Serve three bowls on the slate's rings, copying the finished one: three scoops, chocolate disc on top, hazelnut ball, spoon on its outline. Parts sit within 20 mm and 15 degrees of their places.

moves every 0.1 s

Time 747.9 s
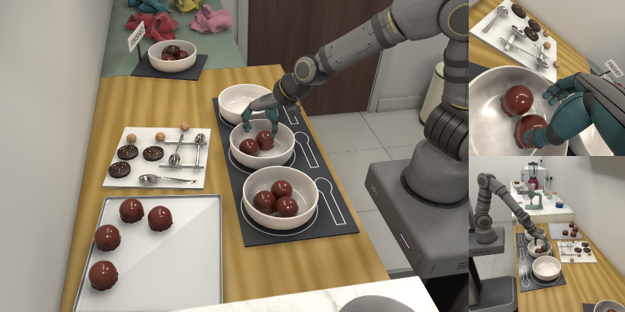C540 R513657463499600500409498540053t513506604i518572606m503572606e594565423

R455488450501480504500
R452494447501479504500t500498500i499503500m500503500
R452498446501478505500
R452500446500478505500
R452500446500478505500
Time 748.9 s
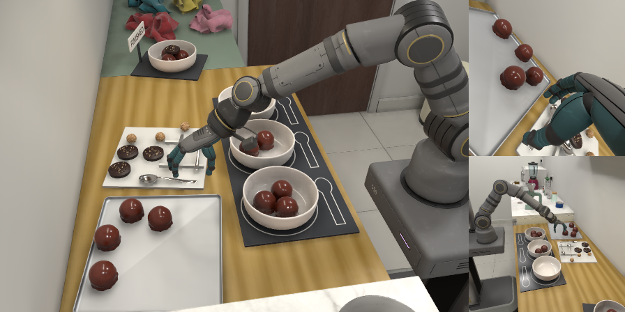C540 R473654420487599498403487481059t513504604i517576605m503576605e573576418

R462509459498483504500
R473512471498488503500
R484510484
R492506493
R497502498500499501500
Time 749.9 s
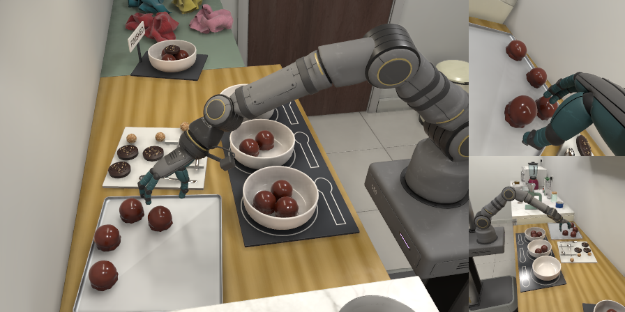C540 R461659408484599494408483466059t513504604i517576605m503576605e563585418

R490521487
R490524487
R493522491
R496518496t500504500i500498500m500497500
R498511498t500506500i500496500m500495500
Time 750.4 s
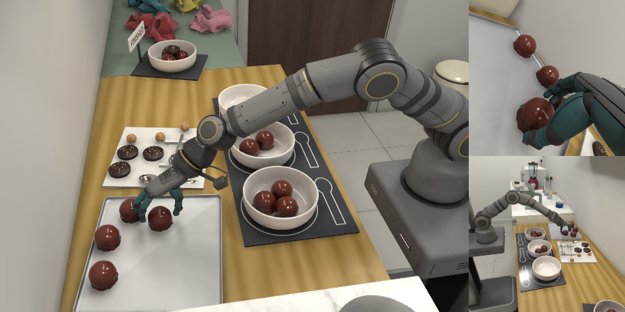C540 R458668403484599494408483466056t513506604i517575605m503574605e559590417

R499506500
Rt500505500i500496500m500495500
Rt500505500i500495500m500495500
Rm500495500
Rt500499500i500495500m500495500
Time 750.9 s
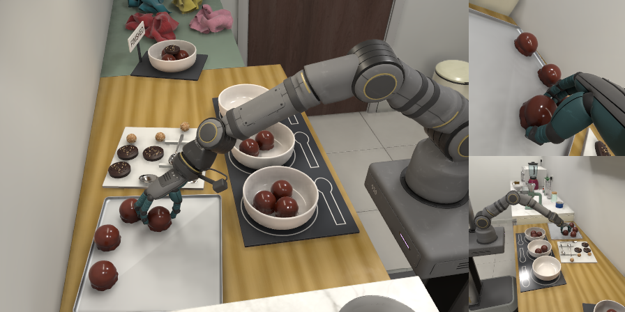C540 R458669403484599494408483466045t513511604i517569605m503568606e558591417

Rt500503500i500499500m500499500
Rt500508499i500497499m500499499
hold
Rt500508499i500496499m500497499
Ri500496500
hold
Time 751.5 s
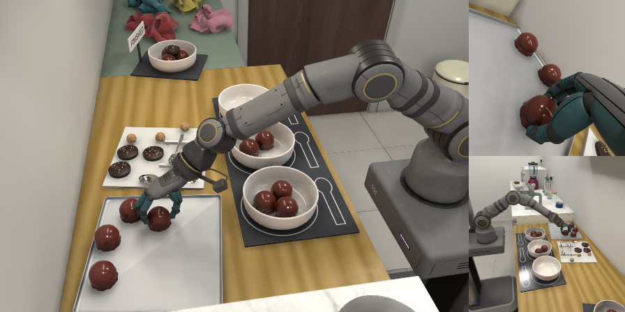C540 R458669403484599494408483466043t513513604i517568605m503567605e558591417

R501496501
R504490503
R511484509500498501500
R520481517500496501500
R530480527500494500500t500507500i500495500m501497500
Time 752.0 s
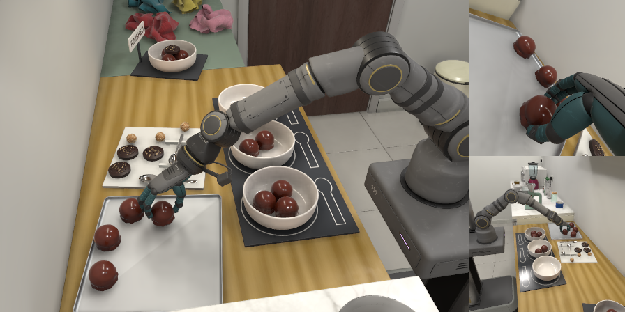C540 R461665406483598494408482464041t513513604i517568605m503567605e561587420

R539480535500492500500
R546481540500491499500e531470522
R549482542500490500500
R550483542500490499500
R550483543500490499500
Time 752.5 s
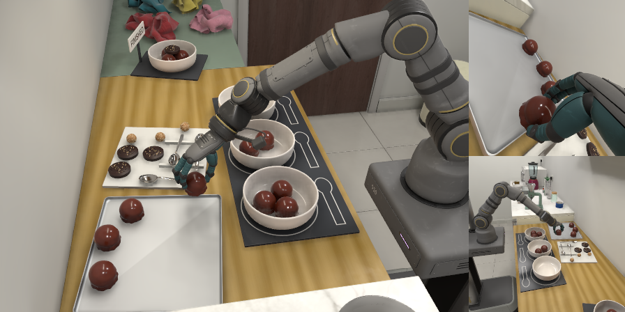C540 R479657421484598492414482453041t513513605i518567605m504566605e574575429

R551484544500490499500
R551484544500490499500
R551485544499490500500
R551485543499490499500
R551489544500490499500
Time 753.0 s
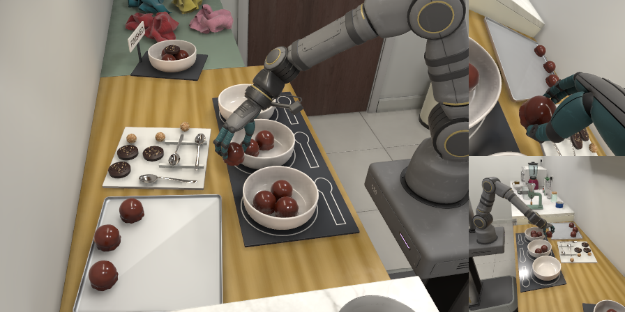C540 R500651438485598490421482442041t513513605i518567605m504566605e586568434

R551496544500490499500
R546508541500490499500
R539523534500492499500t501507499
R528534524500494499500
R516539514
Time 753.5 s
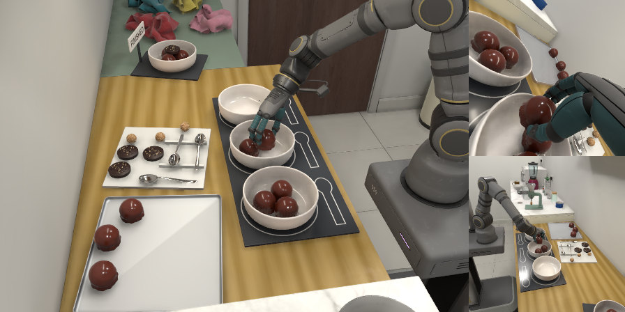C540 R518655453487598488429482432041t513513605i518567605m504566605e589568438

R507536506
R502529503
R500519501
R500511500
Rt500503500i500498500m500498500
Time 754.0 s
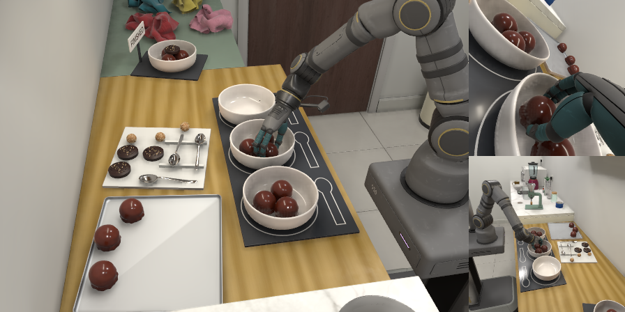C540 R520666455487598488430482431040t513514605i518567605m504566605e583572442

R500502500t499500500i500500501m500500501
Rt500499500i500501500m500501500
Rt500499500i500502500m500502500
Rt500498500i500502500m500503500
Rt500497500i500503500m500503500
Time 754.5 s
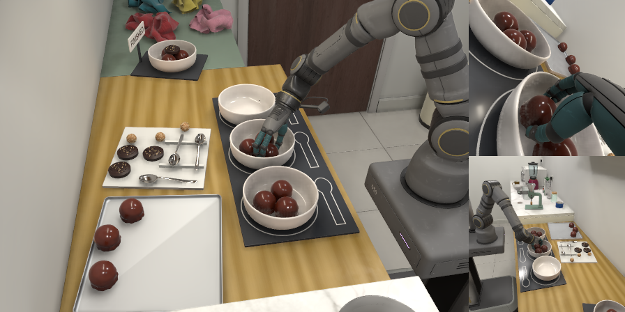C540 R520667455487598488429482431044t513512605i518569606m504568606e583572442

Rt500495500i500504500m500504500
Ri500503500
Ri500501500
hold
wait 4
R500492500
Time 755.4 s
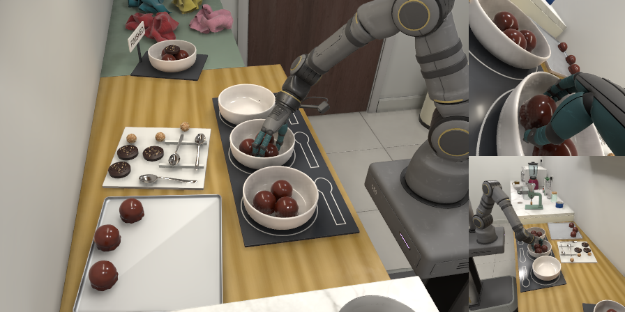C540 R520667455487598488429483431053t513507605i518572606m504572606e583572442

R499482499
R495469495499501500500
R489462489498503500500
R477464477496507499500
R465471465494512498500t500497500i500503500m500503500
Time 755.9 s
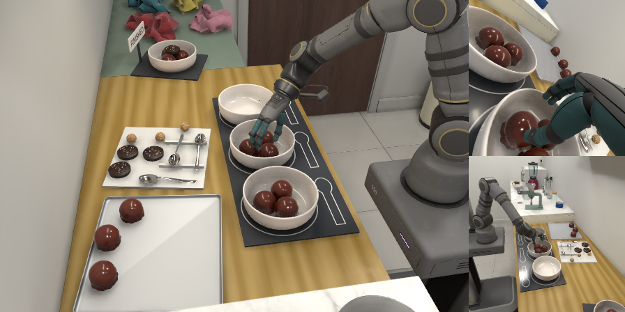C540 R518657453487598487428482433053t513507605i518572606m504572606e588568438

R456482456492515497500
R452491451491516497500
R451498450491516498500
R450502449491517499500
R450504449491517500500
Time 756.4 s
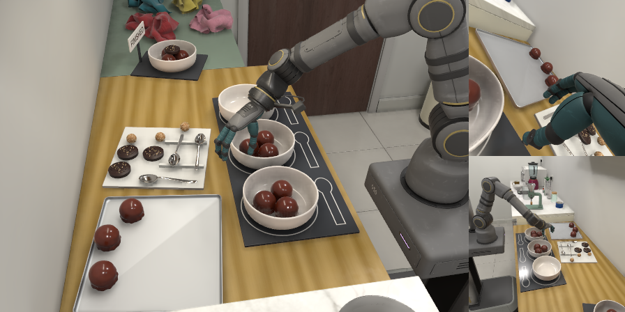C540 R500651435488597479415479451058t513504605i518575606m504575606e585569433

R451505449491517500500
R451505449491517500500
R451505449491517500500
R451505449491517501500
R451506449491517502500
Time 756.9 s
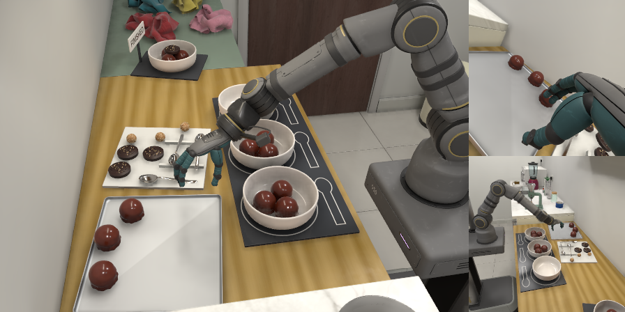C540 R477653412481593470406474479059t513504605i518575606m504575606e575574429

R451506449491517502500
R451506449491517502500
R450505450491517503500
R450505450492517503500
R451505450492516504500
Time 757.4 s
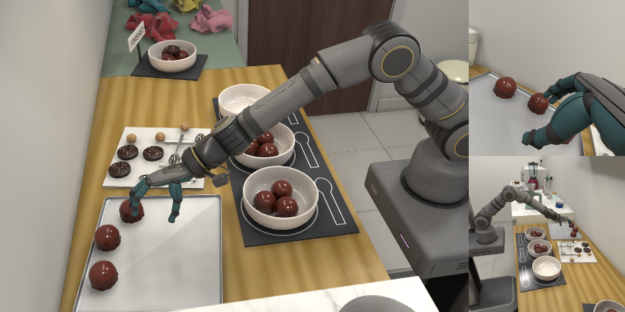C540 R456655391470588464405470505059t513504605i518575606m504575606e563585420

R454505452493516504500
R460504457494513504500
R469502466495511503500
R480501480
hold
